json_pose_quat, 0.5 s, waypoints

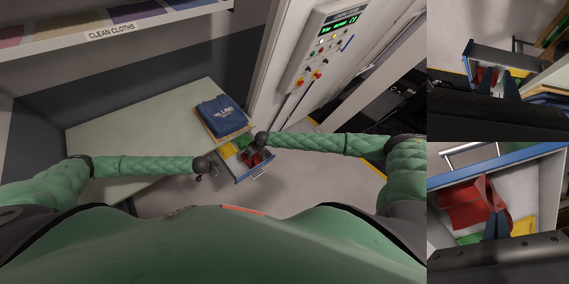R 552 -242 790, -6 17 -98, -49 85 18, 3. L 443 -30 856, 27 -42 -87, 85 53 0, 22. Base. Head 0 58. Camera 131 -2 1664, 52 0 -85, 0 -100 0
{"right": {"position": [0.552, -0.242, 0.790], "rotation": [0.005, 0.255, -0.963, -0.090], "gripper": 0.003}, "left": {"position": [0.443, -0.030, 0.856], "rotation": [0.227, 0.469, 0.844, -0.125], "gripper": 0.022}, "base": [0.000, 0.000, 0.000], "head": [-0.002, 1.013]}

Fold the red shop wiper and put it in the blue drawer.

{"right": {"position": [0.572, -0.273, 0.783], "rotation": [0.015, 0.262, -0.957, -0.122], "gripper": 0.004}, "head": [-0.003, 1.010]}
